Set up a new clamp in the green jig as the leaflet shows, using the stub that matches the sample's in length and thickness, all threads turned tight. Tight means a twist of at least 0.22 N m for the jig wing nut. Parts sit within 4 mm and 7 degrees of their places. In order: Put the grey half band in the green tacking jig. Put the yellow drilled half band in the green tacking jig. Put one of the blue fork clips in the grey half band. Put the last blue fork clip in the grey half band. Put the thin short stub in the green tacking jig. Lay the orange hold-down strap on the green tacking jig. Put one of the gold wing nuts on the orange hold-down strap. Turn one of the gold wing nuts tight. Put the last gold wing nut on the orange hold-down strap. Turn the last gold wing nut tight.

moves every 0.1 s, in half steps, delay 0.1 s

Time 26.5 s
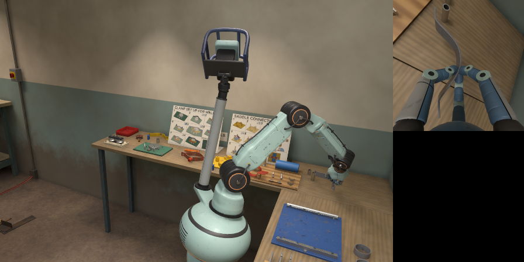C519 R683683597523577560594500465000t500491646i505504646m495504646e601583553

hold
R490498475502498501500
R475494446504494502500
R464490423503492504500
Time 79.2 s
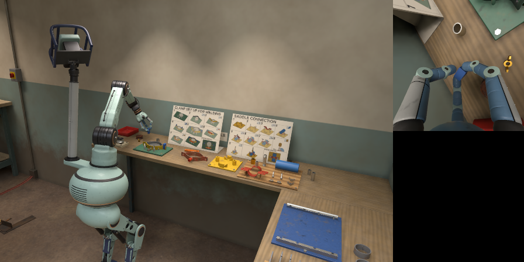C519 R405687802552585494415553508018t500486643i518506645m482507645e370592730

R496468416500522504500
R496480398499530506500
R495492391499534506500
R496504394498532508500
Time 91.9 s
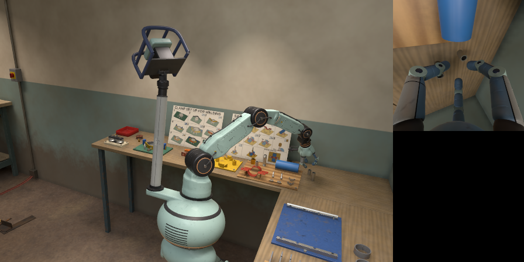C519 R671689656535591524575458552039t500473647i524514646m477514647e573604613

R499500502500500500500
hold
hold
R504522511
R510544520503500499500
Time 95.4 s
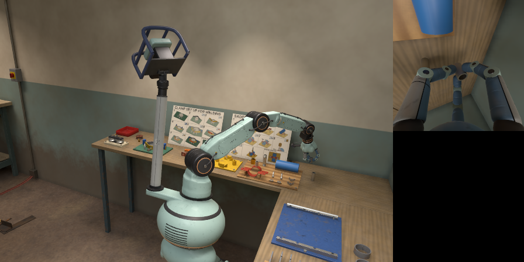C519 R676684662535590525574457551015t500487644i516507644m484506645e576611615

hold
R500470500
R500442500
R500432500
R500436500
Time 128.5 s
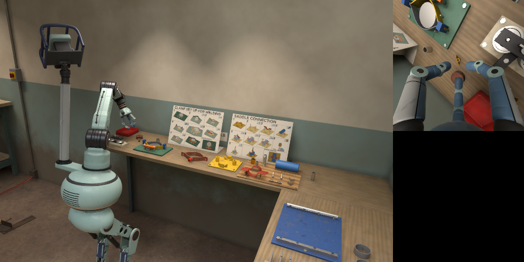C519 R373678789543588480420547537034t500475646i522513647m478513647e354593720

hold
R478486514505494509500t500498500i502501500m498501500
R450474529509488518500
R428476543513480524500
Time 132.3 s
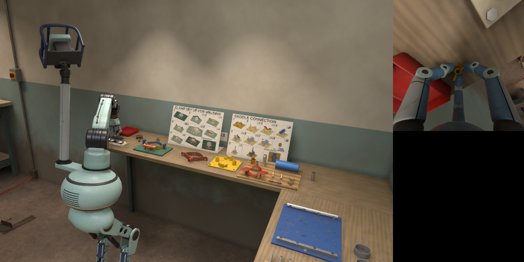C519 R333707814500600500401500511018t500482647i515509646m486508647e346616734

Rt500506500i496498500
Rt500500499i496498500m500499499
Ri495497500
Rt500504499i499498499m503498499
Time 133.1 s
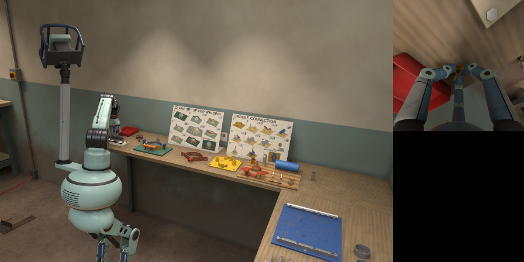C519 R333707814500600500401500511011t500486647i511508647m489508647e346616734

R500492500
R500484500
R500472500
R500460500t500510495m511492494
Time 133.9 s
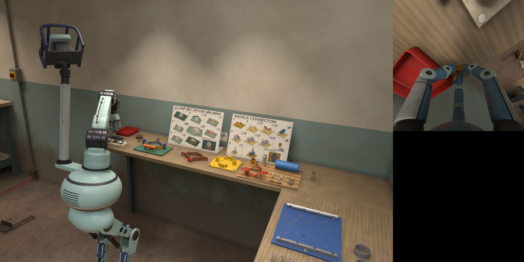C519 R333695814500600500401500511011t500486647i511507647m489507647e346611731

hold
hold
R517480484500496500500
R536460466500494500500
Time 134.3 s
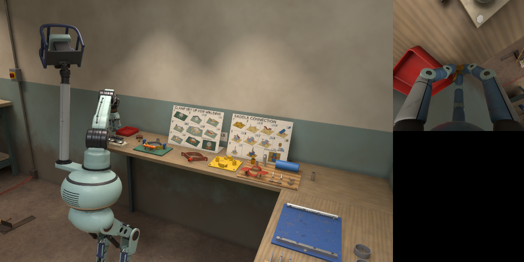C519 R334693813500600500400500510011t500486647i511507647m489507647e347608730

R556452449500492500500
R571458436500488500500
R576466430500484500500
R580474425498482499500
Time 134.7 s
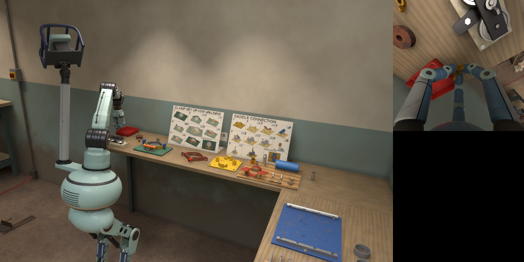C519 R348684800500600501400500501011t500486647i511507647m489507647e355591718

R584482423498482499500
R583488424498482499500
R584492423498482499500
R584496423498482499500
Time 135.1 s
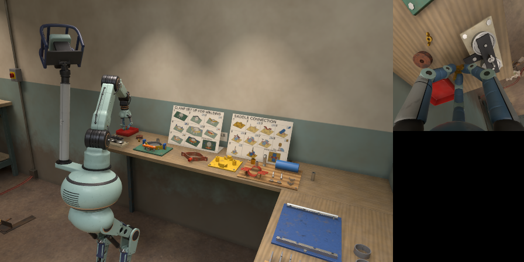C519 R367681782500600500401500487011t500486647i511507647m489507647e363579705

R583500424498482499500
R580502425498482499500
R581504424498482499500
R580508425501482498500
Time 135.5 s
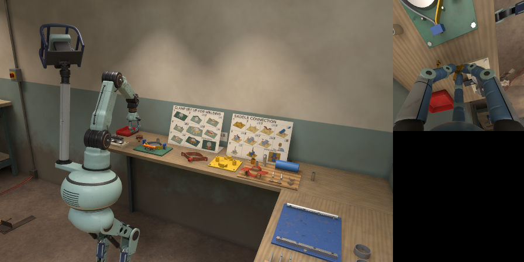C519 R385682765499600500404499473011t500486647i511507647m489507647e369573694

R582514426501484498500
R579518427498484499500
R564522440498486499500
R548526454499490497500
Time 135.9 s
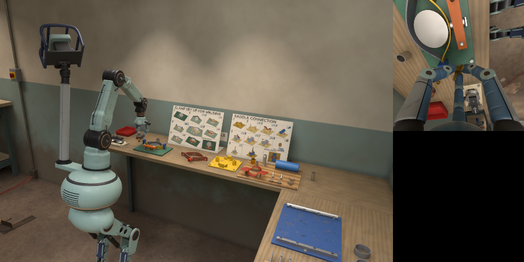C519 R401686750499600501408499462011t500486647i511507647m489507647e373570688

R534524470499492497500
R520520481
R509512491
hold
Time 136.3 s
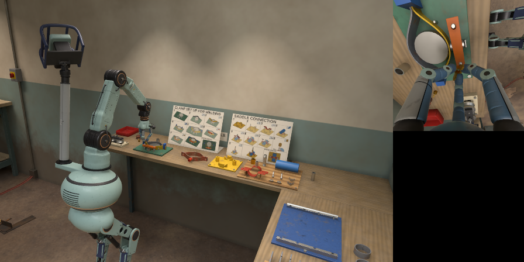C519 R406690745500600500409500458011t500486647i511507647m489507647e375571687

hold
hold
R495504497
R491508496
R493506497
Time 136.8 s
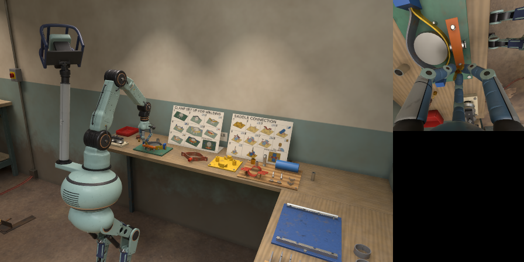C519 R405691745500600500409500458011t500486647i511507647m489507647e374571688

hold
hold
hold
R500506500
R500510500500502500500
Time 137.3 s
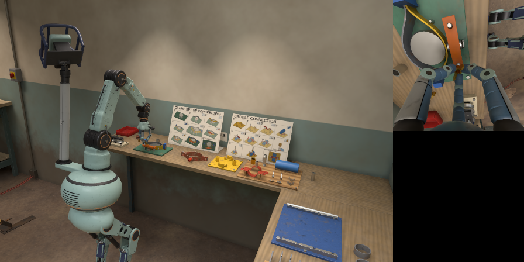C519 R405691745500600500409500458011t500486647i511507647m489507647e375571688

R502508501500522500500
R502506501500544500500
R500504500500554500500i489492493m511491493
R497504501500554500500
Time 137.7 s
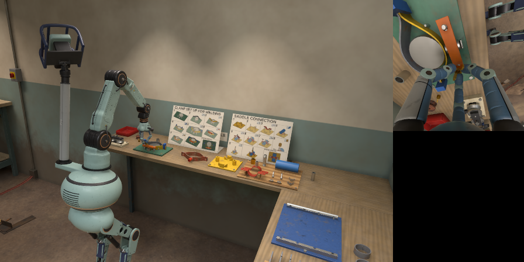C519 R405693745500600500402500480011t500486647i511507647m489507647e375571689

R498502499500554500500
R501502498500554500500
R500502500501550498500
R502504501501544498500
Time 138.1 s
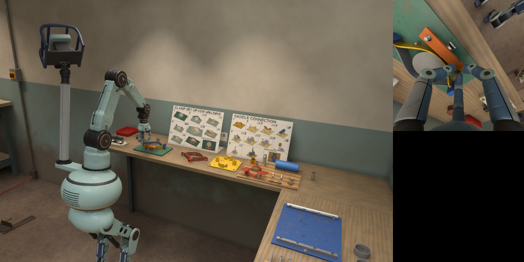C519 R405694745501600500402500520011t500486647i511507646m489507647e375571689

R500506500500530500500
R500506500499518502500
R500504500500510500500
R500504500500514500500
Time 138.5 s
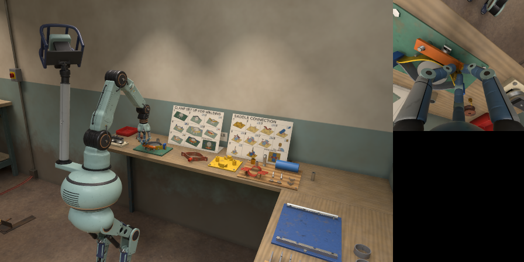C519 R405694745501600500408501540010t500486647i511507646m490507647e375572689

R500504500500544500500
R500506500500574500500m509490494
R500506500500592500500
R503504499500600500500
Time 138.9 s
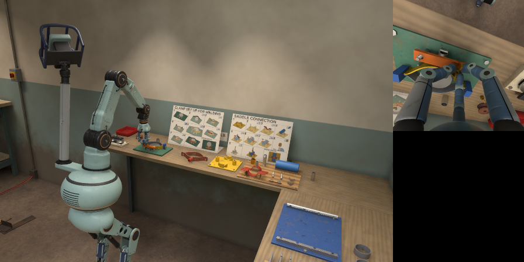C519 R405694745502600500431501572010t500486647i511506646m490508647e375572689

R503504499500602500500i489495494m509489494
R501504498500594500500
R501504498500560500500
hold
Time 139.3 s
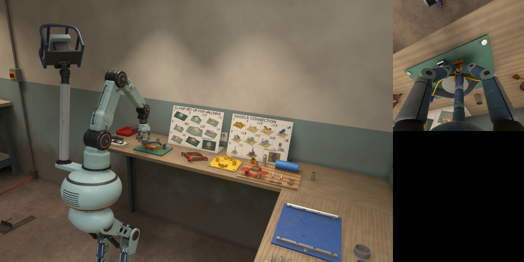C519 R405694745502600500495501600010t500486647i511506646m490508647e375572690

Rm508488494
R501504498500500500500
hold
hold
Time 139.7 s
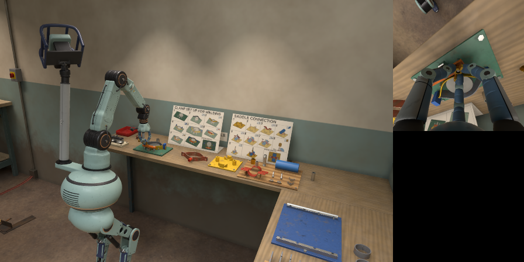C519 R405694745502600500499500600010t500486647i511506646m490508647e375572690

Rt500508496i492496496m507492495
Rt500503499i497499499m502497499
Rt500499500i501500500m499500500
Rt500497500i503501500m497501500
Rt500495500i504502500m495502500
Rt500486499i515508499m488505499
Rt500478499i520512500m473512499
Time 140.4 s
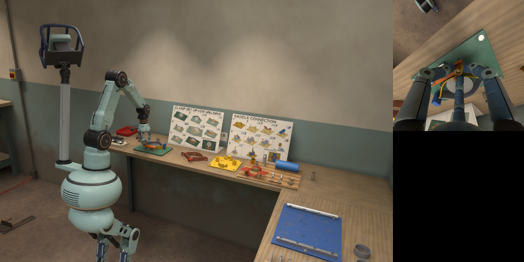C519 R405695745502600499499501600019t500482647i515508646m487510647e375572690

Rt500473500i530518500m469515499
Rt500468501i528516502m468518501
Rt500461500i536520500m467519500
Rt500466499i526515500m472516500
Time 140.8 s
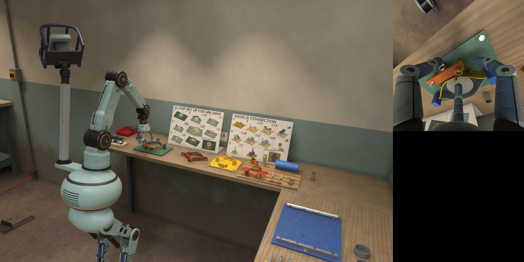C519 R405695745502600499499501600092t500446648i547527648m452527647e375572690

hold
Ri508505499
hold
R499498502t500499500i502501499
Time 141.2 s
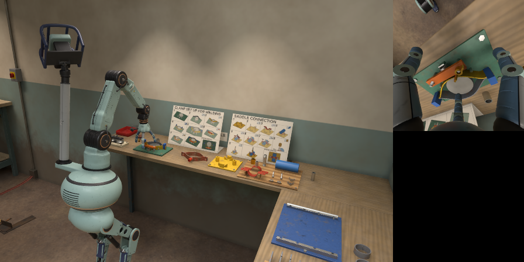C519 R405695745502600499498501600142t500419647i570540647m429541647e375572690

R498482513506500501500
R497462530513500502500
R496460549521500503500
R496472564527500504500
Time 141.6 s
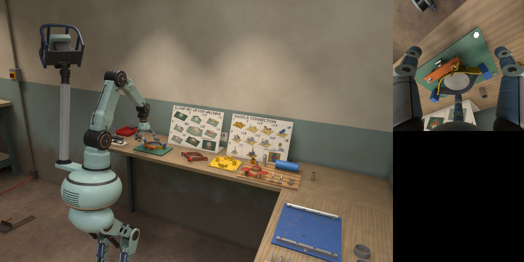C519 R405690749501600506498494600142t500418647i570541646m429541647e374570687

R497498556521500503500
R498520537511500501500
R489520523504500500500
R477506520
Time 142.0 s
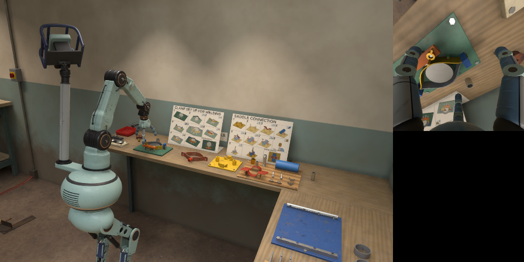C519 R404690760500598518499482598142t500418647i571541646m429541647e375572690

R480500524
R490500531
R504502533t500503501
R517502530
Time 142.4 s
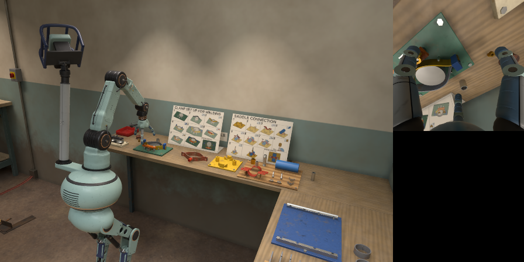C519 R401690766500598518499482598142t500414645i571541646m429541647e375574694

R526500519t500505502
R534500507t500506502
R535500492
R529500481
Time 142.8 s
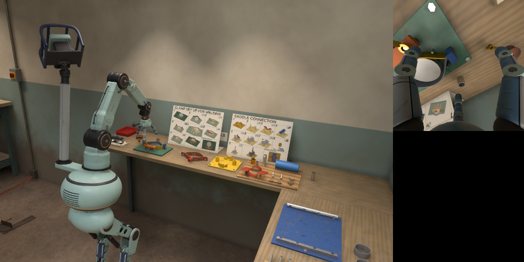C519 R406690769499598518499482598142t500420647i571541646m429541647e377576695

R517500470
R506500465t500498499
R490500466t500496498
R477502474t500494498
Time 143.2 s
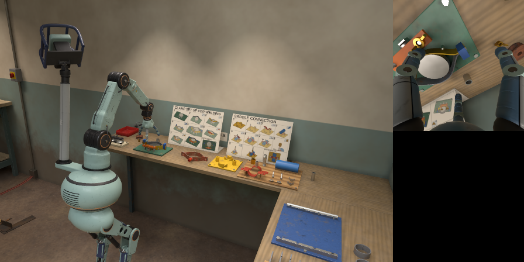C519 R409690763500598519499481598142t500425649i571541646m429541647e377573692

R469502485t500492497
R462500500t500494498
R464500514t500496498
R474500525
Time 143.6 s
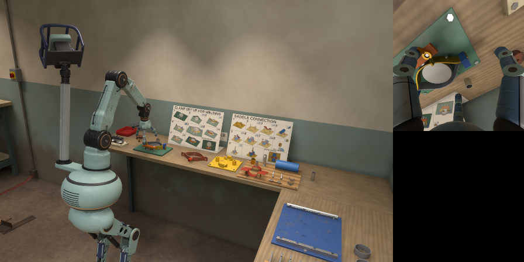C519 R403691761500598519498481598142t500416645i571541646m429541647e374572691

R489500532t500501501
R504500533t500503502
R517500528t500505503
R527502522t500507503
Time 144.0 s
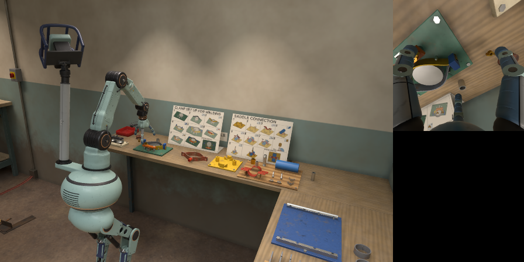C519 R401691767500598518499482598142t500412644i571541646m429541647e375575695

R536500508t500508503
R540500495t500507503
R530500479t500503501
R517502468
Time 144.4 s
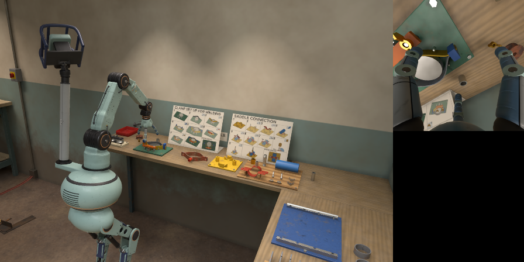C519 R408691768499598518500482598142t500422648i571541646m429541647e378576695

R502500468t500497499
R489500468t500495498
R476500475t500493498
R468500484t500492497
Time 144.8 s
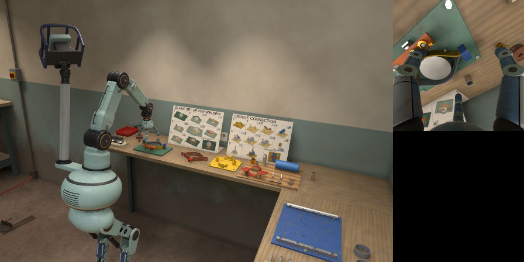C519 R407691761500598519498481598142t500421648i571541646m429541647e376573691

R462500500t500494498
R466500515t500496498
R478500527
R489500532t500501500
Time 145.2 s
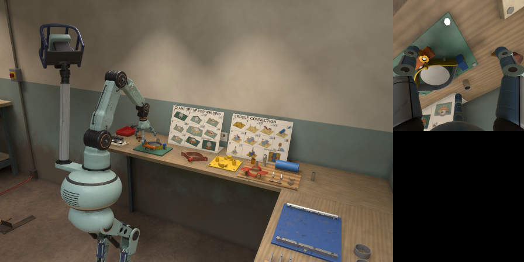C519 R401691762500598519498481598142t500413645i571541646m429541647e374573692

R505500531t500504501
R517500528t500506502
R528500520t500507503
R534500507t500507503
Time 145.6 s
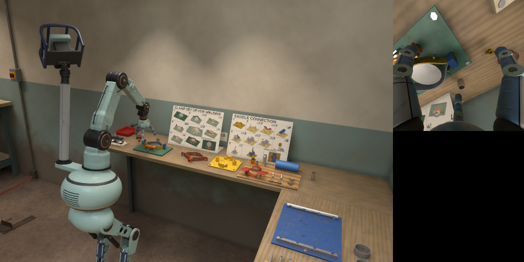C519 R402691768499598518500482598142t500413644i571541646m429541647e376575695

R537502493
R530502479
R517500470
R503500466t500498500
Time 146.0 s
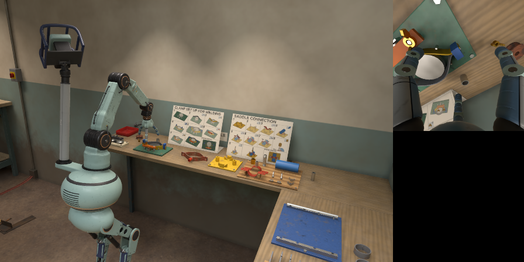C519 R409691766500598519499481598142t500422648i571541646m429541647e378575694

R489500468t500496499
R477500474t500494498
R468500484t500492497
R461500499t500494498
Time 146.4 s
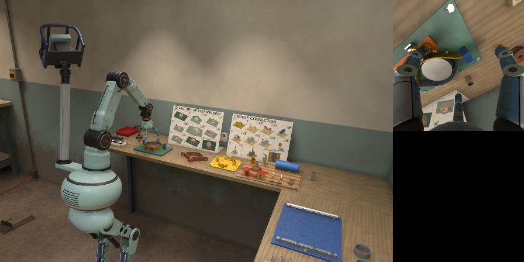C519 R407691761500598519498481598142t500420648i571541646m429541647e375572690

R466500515
R478500527
R491500533
R504502533t500503501
